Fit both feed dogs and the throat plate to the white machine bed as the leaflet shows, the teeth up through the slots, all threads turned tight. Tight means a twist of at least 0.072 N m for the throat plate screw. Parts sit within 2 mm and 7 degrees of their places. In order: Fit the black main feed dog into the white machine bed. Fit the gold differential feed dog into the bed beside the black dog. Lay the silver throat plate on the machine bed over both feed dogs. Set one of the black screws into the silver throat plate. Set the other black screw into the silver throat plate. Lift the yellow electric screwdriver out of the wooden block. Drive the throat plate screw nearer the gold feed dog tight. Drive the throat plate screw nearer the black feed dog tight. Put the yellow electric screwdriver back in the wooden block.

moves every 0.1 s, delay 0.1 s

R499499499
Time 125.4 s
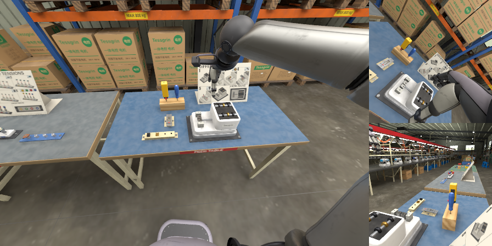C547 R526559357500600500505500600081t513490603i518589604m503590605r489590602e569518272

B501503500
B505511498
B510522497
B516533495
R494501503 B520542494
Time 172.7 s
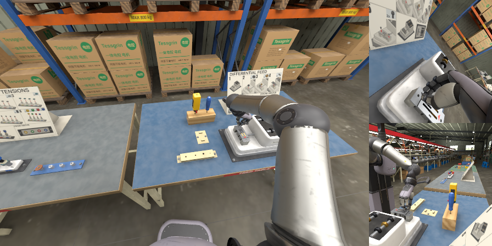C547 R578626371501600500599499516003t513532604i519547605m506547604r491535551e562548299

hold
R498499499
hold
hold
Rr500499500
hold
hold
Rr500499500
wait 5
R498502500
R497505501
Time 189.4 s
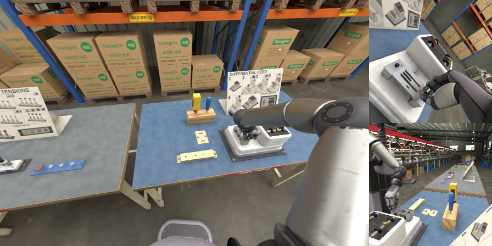C547 R582629349500600501599500515002t513532604i520547605m505546604r491533551e571536289

R497500498
R499500498
R500499498
R501499499
hold
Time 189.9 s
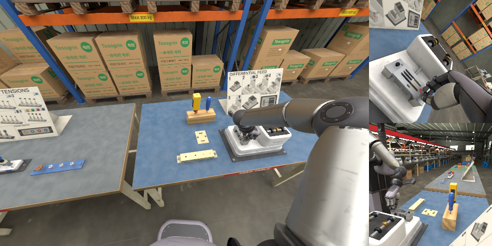C547 R581630349500600501599500515002t513532604i520547605m505546604r491533551e570536289

R499500500
hold
R498500500
hold
hold
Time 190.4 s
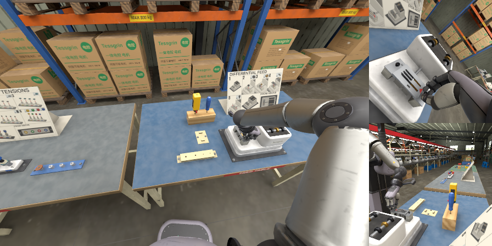C547 R581630349500600501599500515002t513532604i520547605m505546604r491533551e570536289

hold
Rr500499500
Rt500501500i500499500m500499500
Rt500499500i500501500m500501500r500501500
Rt500498500i500503500m500502500r500501500
Rt500496500i500504500m500504500
Rt500495500i500505500m500505500
Rt500493500i500510500m500508500r500500502
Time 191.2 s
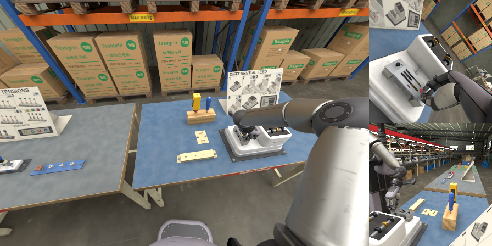C547 R581630349500600501599500515006t513530604i520549605m505548604r491534551e570536289

Rt500494501i500511501m500507501r500500503
Rt500495501i500510501r500500504
Ri500507501
R499500499499500500500
Rm501501500
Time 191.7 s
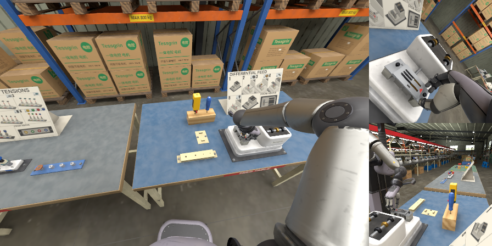C547 R582630349500600501599500515024t513522605i520560605m505557605r491533555e570536290

R499498500i500499500
R499492500i500496500
R498484499
R496477497i500497500
R493473494
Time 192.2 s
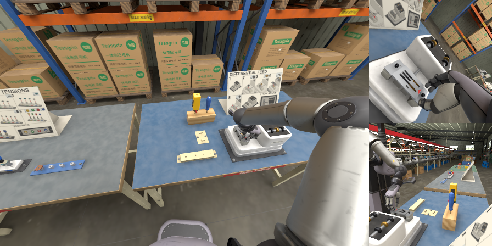C547 R581628349500600500599500515025t513521605i520559606m506558605r491534555e570535289

R491476493
R491481493
R493488495r500500501
R495492497
hold
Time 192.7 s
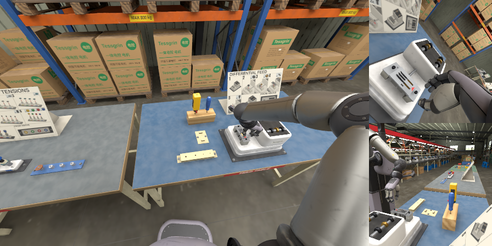C547 R579620347500600500599500515024t513521605i520558606m506558605r491534555e570530285

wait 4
R499499499
Rt500496501i500504501m500502501
Rt500487502i500515502m499510502r500499511
Rt500476500i499525500m499521501r499506531
Rt500473498i498525498m498526500r498537545
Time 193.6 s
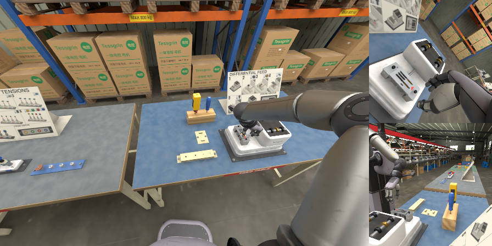C547 R578619347500600500599500515038t513514606i520567607m505563607r492532561e570529284

Rt500479497i498518497m498522499r498552536
Rm499514498r499546517
Rr500528501
Rr500513498
R497499500501500500500t500508501i500496501m500496500r500499499
